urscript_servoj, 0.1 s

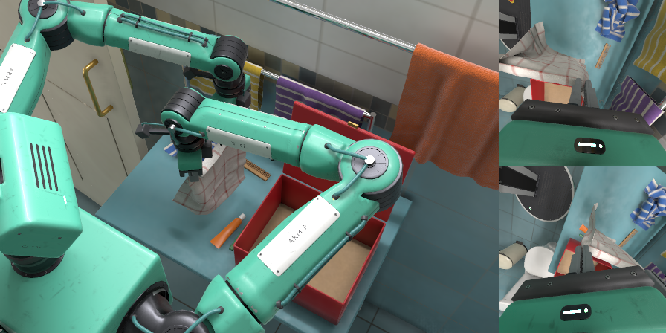R joints 105 20 -96 117 -77 83 -31, 423 2 315, -1 0 -100, 80 60 -1, 2. L joints 107 17 -105 91 107 -80 -16, 590 11 312, -1 0 -100, 100 7 -1, 7. Torso joints 690. Base. Camera -87 -480 1328, 48 31 -82, 53 -85 -1
servoj([1.8339, 0.3439, -1.6755, 2.0497, -1.3476, 1.4413, -0.5325]) # right
rq_move(250) # right
servoj([1.8726, 0.2962, -1.8358, 1.5808, 1.8641, -1.4050, -0.2850]) # left
rq_move(239) # left
set_torso([0.690])
set_base([0.000, 0.000, 0.0000])

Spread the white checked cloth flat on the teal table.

servoj([1.8277, 0.3416, -1.6716, 2.0547, -1.3402, 1.4436, -0.6527]) # right
rq_move(244) # right
servoj([1.8817, 0.3398, -1.8479, 1.6175, 1.8836, -1.4073, -0.1870]) # left
rq_move(240) # left
set_base([0.000, 0.000, 0.0003])
